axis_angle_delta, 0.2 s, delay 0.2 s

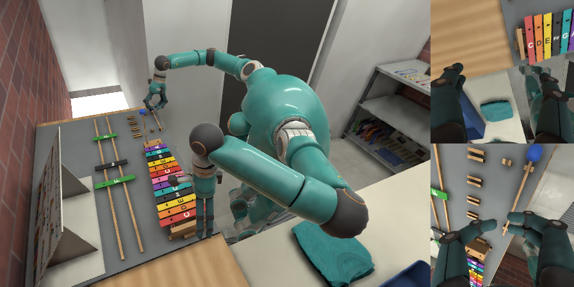R 518 -320 922, 22 16 -96, -77 -58 -28, 16, tips 0 -17 129, 12 15 131, -12 16 131. L 339 402 1080, 0 0 -100, 0 -100 0, 126, tips 0 75 145, 12 -74 147, -12 -74 147. Base. Camera 396 797 1646, -14 -75 -65, -99 12 8

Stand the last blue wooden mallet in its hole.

right position: 0.2 -3.2 -2.4; rotation: -0.31 0.56 -0.77 21.9; gripper: 1.6; thumb: 0.0 -0.1 0.0; index: 0.0 0.0 0.0; middle: 0.0 0.0 0.0
left position: 0.0 0.0 0.0; rotation: -0.10 0.99 0.05 0.1
base: 0.0 0.0 0.0
